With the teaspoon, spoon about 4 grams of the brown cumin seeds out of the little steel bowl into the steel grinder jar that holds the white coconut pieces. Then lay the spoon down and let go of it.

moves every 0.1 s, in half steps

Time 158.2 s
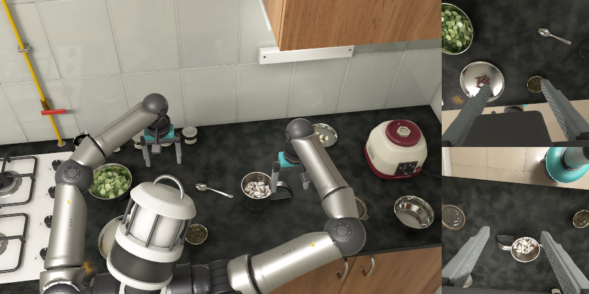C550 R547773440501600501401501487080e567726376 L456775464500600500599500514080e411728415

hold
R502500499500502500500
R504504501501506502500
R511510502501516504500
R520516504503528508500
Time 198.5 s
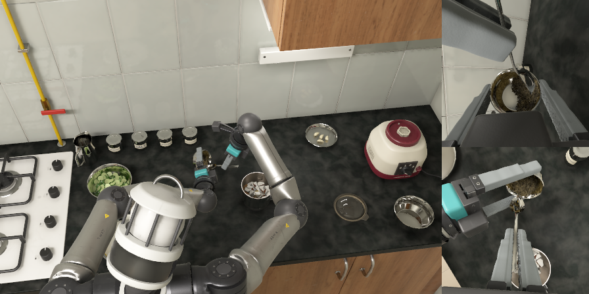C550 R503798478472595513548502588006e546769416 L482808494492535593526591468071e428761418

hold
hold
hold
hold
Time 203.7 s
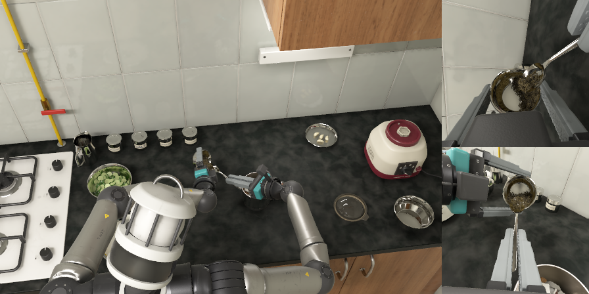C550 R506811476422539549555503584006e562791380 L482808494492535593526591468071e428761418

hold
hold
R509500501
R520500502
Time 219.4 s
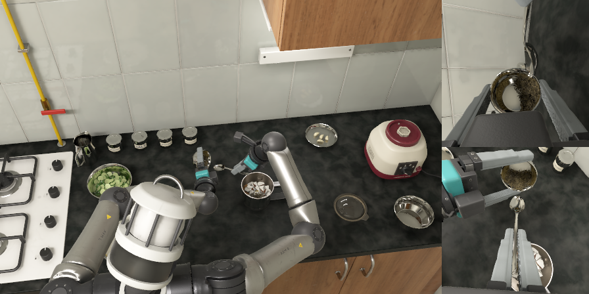C550 R510800476458587525552500585006e557777402 L482807494491531594522593471071e429761418

R463490511480506479500
R470492512484502478500
R481494511490500482500
R489496506494500487500
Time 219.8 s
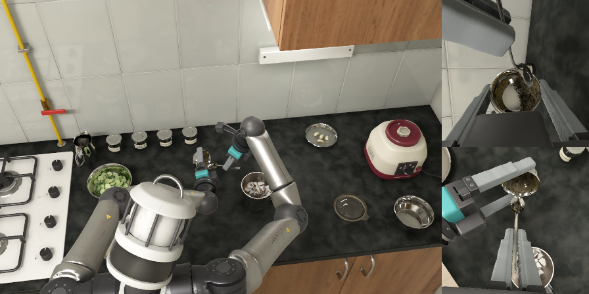C550 R504799478471595516554502584006e546773414 L482807495491531594522593471071e429761418

R494500502
hold
R500500500
hold
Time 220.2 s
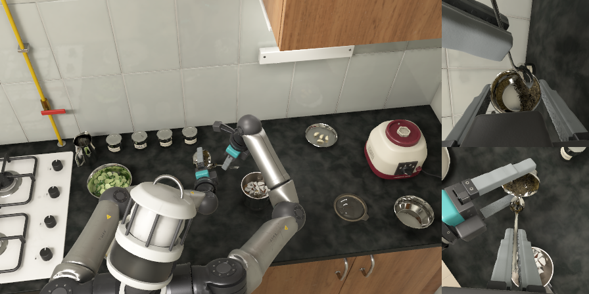C550 R503799479473595515554502584006e545773416 L482807494491531594522593471071e429761418

hold
hold
hold
hold
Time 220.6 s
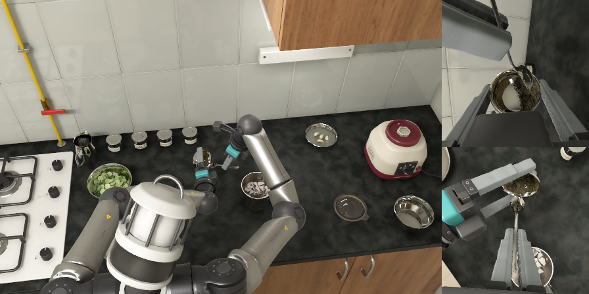C550 R503798479473595515554502584006e545772416 L482807495491531594522593471071e429761418

hold
hold
hold
hold
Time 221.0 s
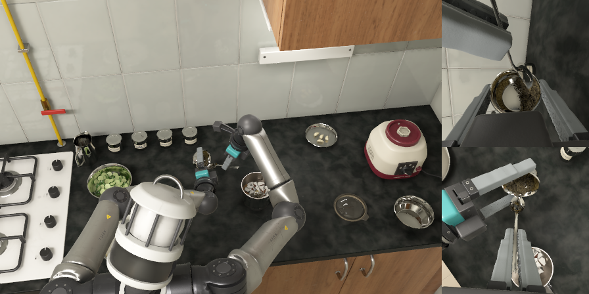C550 R503799479473595515554502584006e545772416 L482807495491531594522593471071e429761418

hold
hold
hold
hold
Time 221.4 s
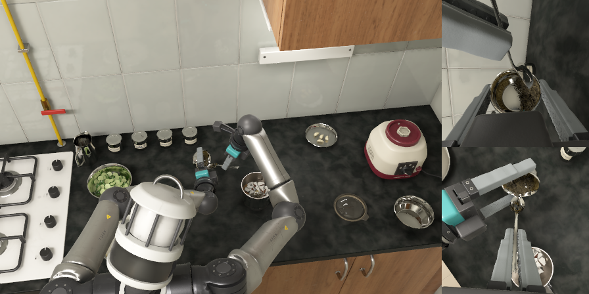C550 R503799479473595515554502584006e545772416 L482807495491531594522593471071e429761418

hold
hold
hold
hold
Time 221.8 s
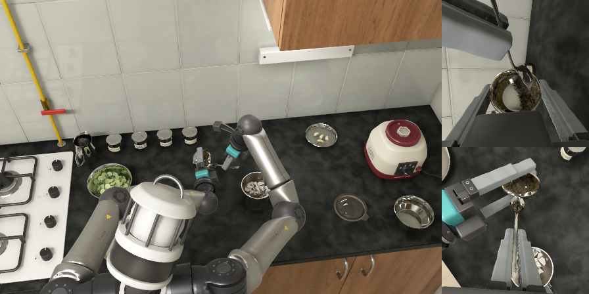C550 R503799479473595515554502584006e545772416 L482807495491531594522593471071e429761418

hold
hold
hold
hold
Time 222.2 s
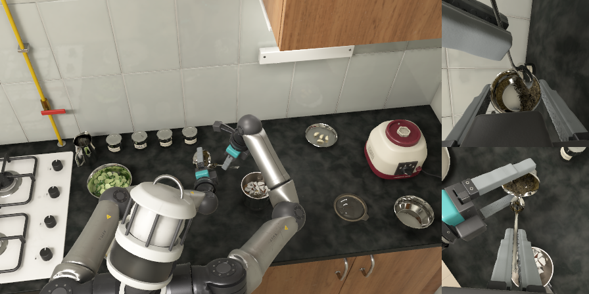C550 R503799479473595515554502584006e545772416 L482807495491531594522593471071e429761418

hold
hold
hold
hold
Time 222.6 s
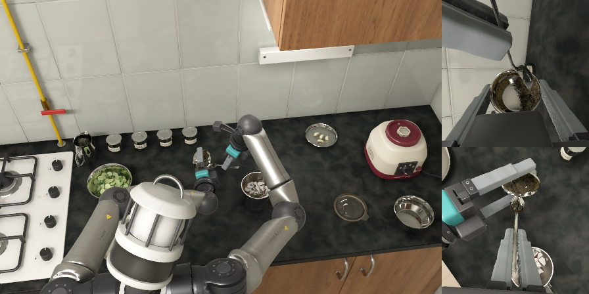C550 R503799479473595515554502584006e545772416 L482807495491531594522593471071e429761418

hold
hold
hold
hold
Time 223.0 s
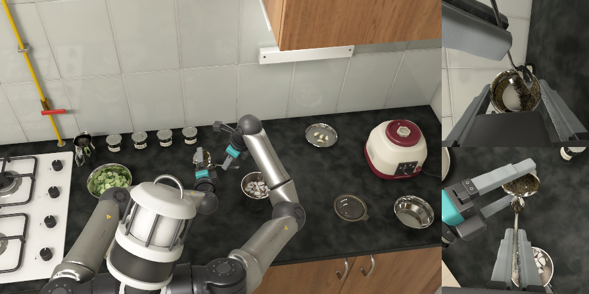C550 R503799479473595515554502584006e545772416 L482807495491531594522593471071e429761418

hold
hold
hold
hold
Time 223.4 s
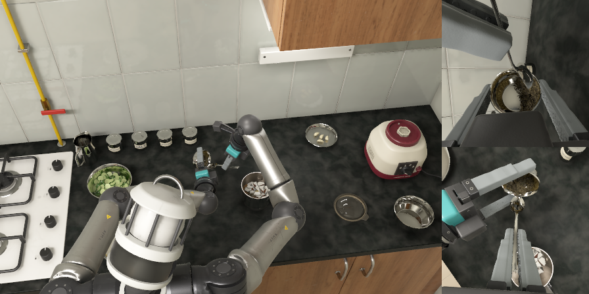C550 R503799479473595515554502584006e545772416 L482807495491531594522593471071e429761418

hold
hold
hold
hold
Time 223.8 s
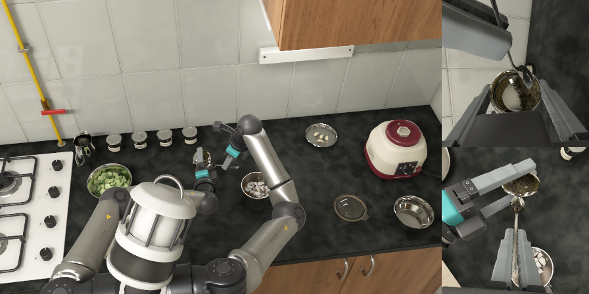C550 R503799479473595515554502584006e545772416 L482807495491531594522593471071e429761418

hold
hold
hold
hold
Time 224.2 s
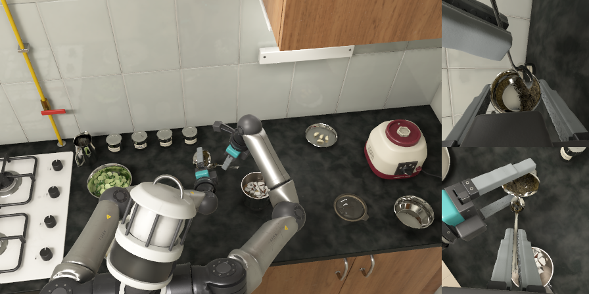C550 R503799479473595515554502584006e545772416 L482807495491531594522593471071e429761418

hold
hold
hold
hold
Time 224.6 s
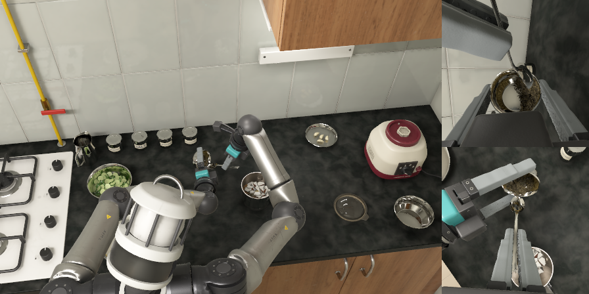C550 R503799479473595515554502584006e545772416 L482807495491531594522593471071e429761418

hold
hold
hold
hold
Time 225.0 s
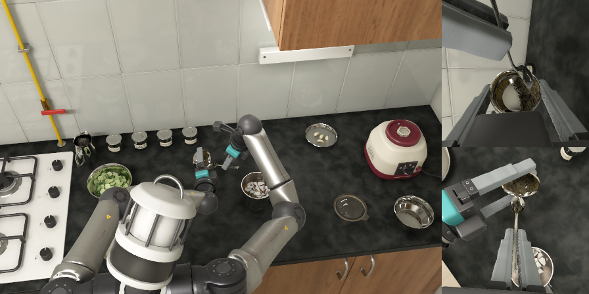C550 R503799479473595515554502584006e545772416 L482807495491531594522593471071e429761418

hold
hold
hold
hold
